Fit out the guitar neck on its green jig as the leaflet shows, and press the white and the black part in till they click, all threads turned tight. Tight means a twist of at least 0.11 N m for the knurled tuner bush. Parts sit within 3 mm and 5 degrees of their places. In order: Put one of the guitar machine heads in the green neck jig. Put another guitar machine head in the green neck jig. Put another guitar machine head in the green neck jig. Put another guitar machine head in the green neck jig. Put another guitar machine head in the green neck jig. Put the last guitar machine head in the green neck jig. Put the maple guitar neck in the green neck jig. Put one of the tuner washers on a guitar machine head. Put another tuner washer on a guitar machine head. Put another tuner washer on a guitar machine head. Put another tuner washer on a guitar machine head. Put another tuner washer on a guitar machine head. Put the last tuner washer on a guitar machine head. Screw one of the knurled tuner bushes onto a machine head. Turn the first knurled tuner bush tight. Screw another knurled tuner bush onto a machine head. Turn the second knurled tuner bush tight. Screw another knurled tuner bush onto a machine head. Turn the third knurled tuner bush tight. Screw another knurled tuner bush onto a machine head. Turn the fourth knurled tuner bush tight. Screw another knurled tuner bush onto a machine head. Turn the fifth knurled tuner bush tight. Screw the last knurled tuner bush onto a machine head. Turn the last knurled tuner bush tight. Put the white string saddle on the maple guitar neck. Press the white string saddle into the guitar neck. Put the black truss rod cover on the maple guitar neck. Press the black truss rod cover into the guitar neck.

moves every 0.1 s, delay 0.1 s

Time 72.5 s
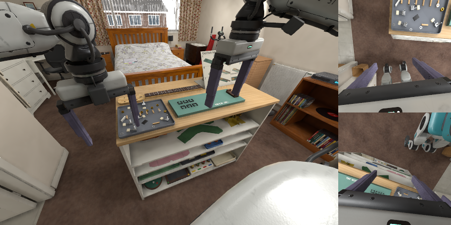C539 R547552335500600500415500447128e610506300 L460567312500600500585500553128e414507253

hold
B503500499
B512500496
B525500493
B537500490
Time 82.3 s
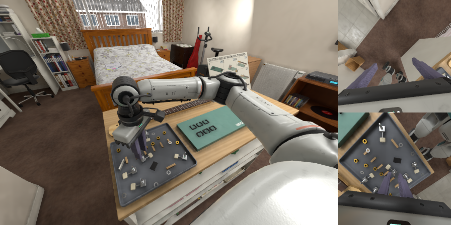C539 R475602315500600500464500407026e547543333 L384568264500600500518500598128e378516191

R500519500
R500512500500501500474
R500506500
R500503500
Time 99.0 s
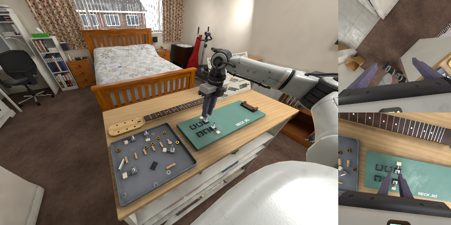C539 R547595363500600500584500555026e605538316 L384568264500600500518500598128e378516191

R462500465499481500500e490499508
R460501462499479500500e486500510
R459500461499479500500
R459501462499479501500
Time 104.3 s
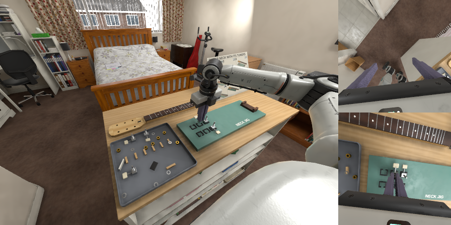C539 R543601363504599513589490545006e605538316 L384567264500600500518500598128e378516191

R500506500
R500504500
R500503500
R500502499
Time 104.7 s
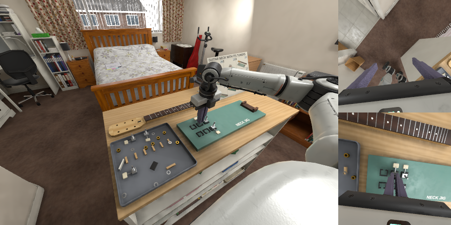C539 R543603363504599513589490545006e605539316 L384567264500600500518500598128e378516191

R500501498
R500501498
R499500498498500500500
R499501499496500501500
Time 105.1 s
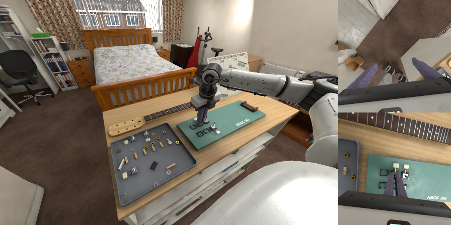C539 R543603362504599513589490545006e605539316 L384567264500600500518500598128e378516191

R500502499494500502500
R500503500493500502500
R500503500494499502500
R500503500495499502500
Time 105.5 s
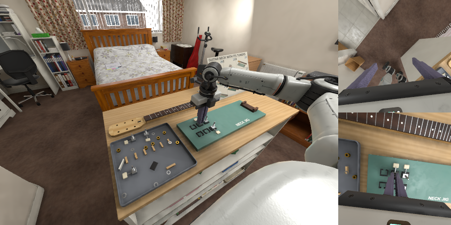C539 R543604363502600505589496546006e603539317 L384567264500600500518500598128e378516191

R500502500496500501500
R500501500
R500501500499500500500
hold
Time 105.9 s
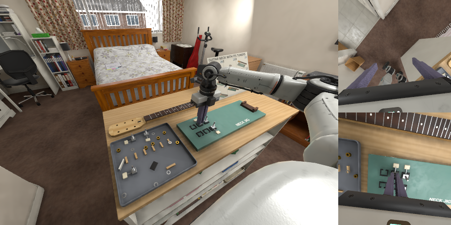C539 R543605363500600501589500546006e603539317 L384567264500600500518500598128e378516191

hold
R500501500500500500520
hold
hold
hold
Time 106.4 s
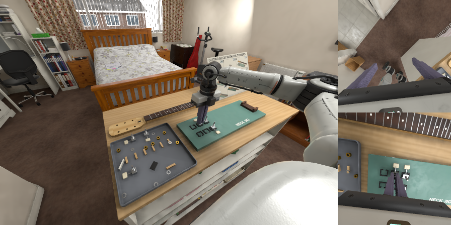C539 R543605363500600500589500546020e603539317 L384567264500600500518500598128e378516191

hold
hold
R500496500
R500488500
R499480499500499500500
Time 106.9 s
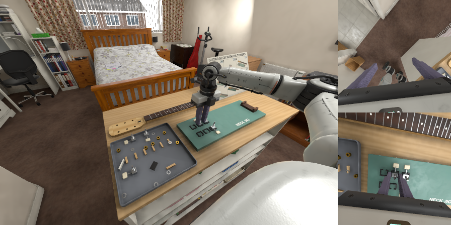C539 R543604363500600500589500546026e603539317 L384567264500600500518500598128e378516191

R496474498500498500500
R488478491500493500500
R476489480500486500500e491494506 Le500500499
R466498471500480499500
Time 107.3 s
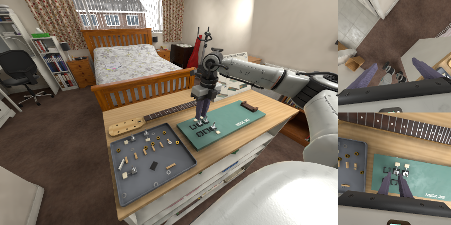C539 R539594360500600500585500553026e601537319 L384567264500600500518500598128e378516191

R459499467500476500500
R457500465499474500500
R457501465499474500500
R457501465500474500500
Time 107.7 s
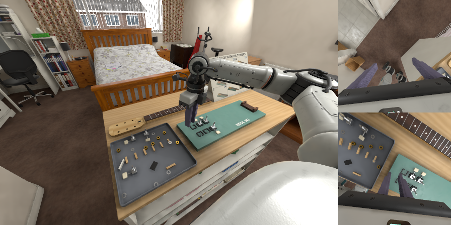C539 R521594346501600500560499580026e591537325 L384567264500600500518500598128e378516191

R456500465500474500500e466497515
R456500465499474501500e463497514
R457500465499474501500e460497512
R457500465499475500500
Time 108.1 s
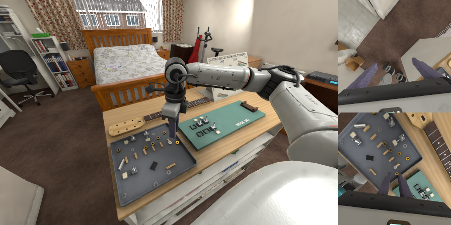C539 R502594331500600500524499597026e574535331 L384567264500600500518500598128e378516191

R457500465500475500500
R456503465500474501500
R456508465499474501500
R459510467499476500500
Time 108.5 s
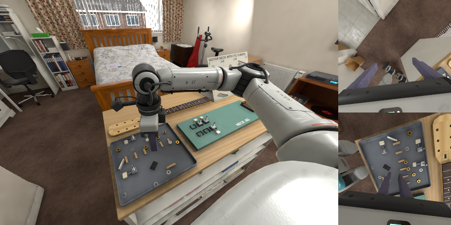C539 R483595315500600501485499599026e552536334 L384567264500600500518500598128e378516191

R464509470500478500500
R473506478500484501500
R486503489500492501500
R495501496500497501500
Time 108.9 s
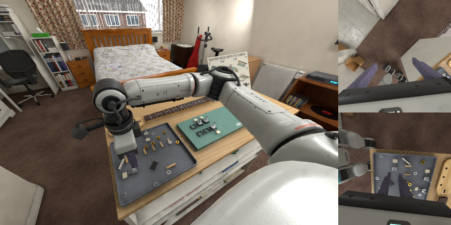C539 R469598304501600500458500591026e538537332 L384567264500600500518500598128e378516191

hold
hold
hold
R500503501499501500500
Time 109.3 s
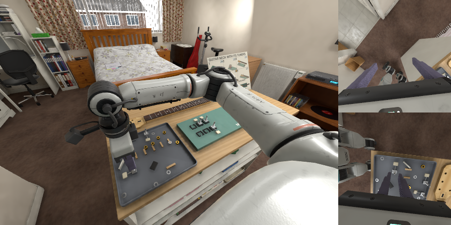C539 R468598304500600501457499590026e537537332 L384567264500600500518500598128e378516191

R500509500499502500500
R501517500
R500522500
R500520500
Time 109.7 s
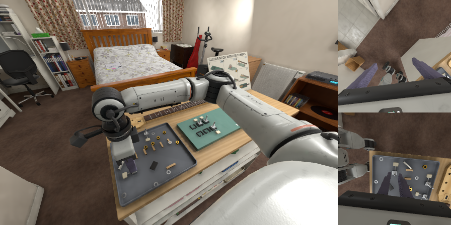C539 R468605304500600500458500591026e538541332 L384567264500600500518500598128e378516191

R500514500500500500474
R500507500
hold
hold
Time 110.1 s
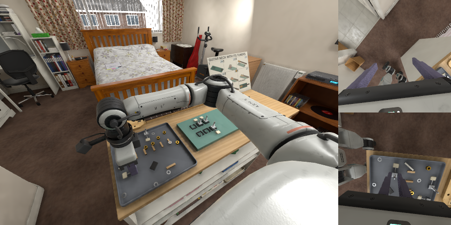C539 R468609304500600500458500591007e538543332 L384567264500600500518500598128e378516191

R500500500
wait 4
R500493500
R500484500
R501471500
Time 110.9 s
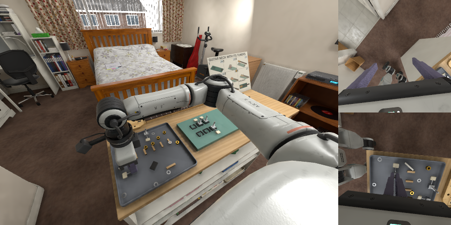C539 R468607304500600500458500591006e538541332 L384567264500600500518500598128e378516191

R503464502500499500500
R513472508500493499500
R525486515499485499500
R537495522499479499500
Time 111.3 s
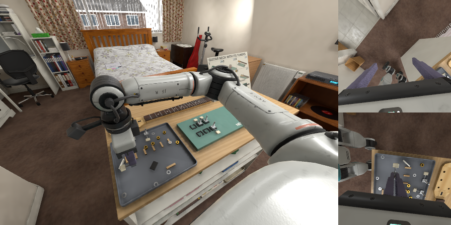C539 R472595306501600500451501587006e544536333 L384567264500600500518500598128e378516191

R545499527499475498500
R548500529499472497500e548498500
R548500529498472497500
R548500529498472497500
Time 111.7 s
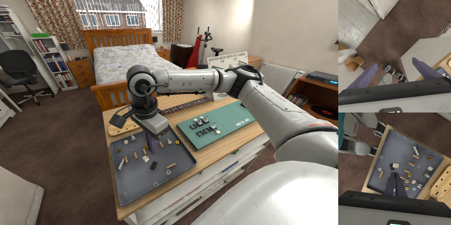C539 R492594318503600499422503563006e565536333 L384567264500600500518500598128e378516191

R549501529498471497500
R548500529498471498500
R548500529498472498500
R548500529498472498500
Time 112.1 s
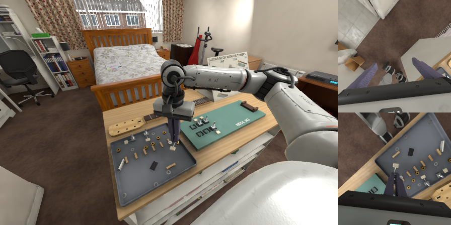C539 R513594330507600497403507525006e585537328 L384567264500600500518500598128e378516191

R548500529497472498500
R548500529497471498500
R547500528497472498500
R545501526497474498500
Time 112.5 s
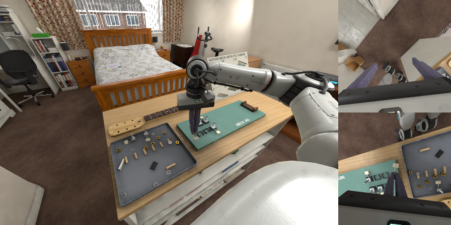C539 R534594342510599496402509482006e599538320 L384567264500600500518500598128e378516191

R539504524497477498500
R525511516498484499500
R512517507500492499500
R504513502
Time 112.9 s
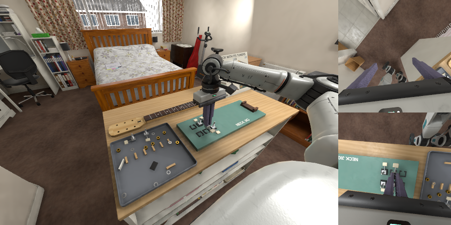C539 R549598351513599495411509455006e604539316 L384567264500600500518500598128e378516191

R500505500500499500500
R500501500
hold
hold
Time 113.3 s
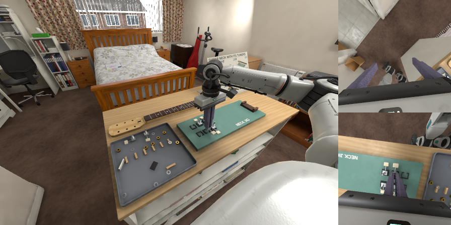C539 R549600351513599495412510454006e605539316 L384567264500600500518500598128e378516191

hold
R499502501501501500500
R498505502501502500500
R499506501500502500500
R499505500e500497501
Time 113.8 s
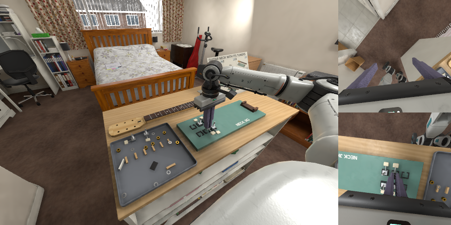C539 R549602352513599496411510456006e604539316 L384567264500600500518500598128e378516191

R499504500
R500503500
R499502500
R498501501
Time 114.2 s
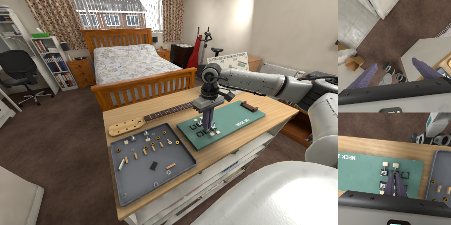C539 R549604352513599496411510456006e604539316 L384568264500600500518500598128e378516191

R498500501
R498500501501500502500
R498501501502500505500
R499502500502500506500
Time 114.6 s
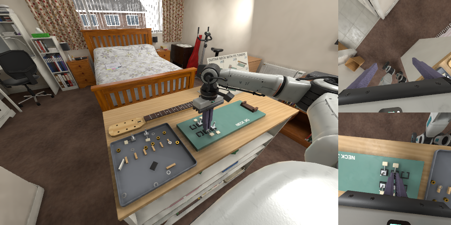C539 R548604352512599496411509456006e605539315 L384567264500600500518500598128e378516191

R499503500502500507500
R500503500502500506500
R500502500502500505500
R500502500501500504500
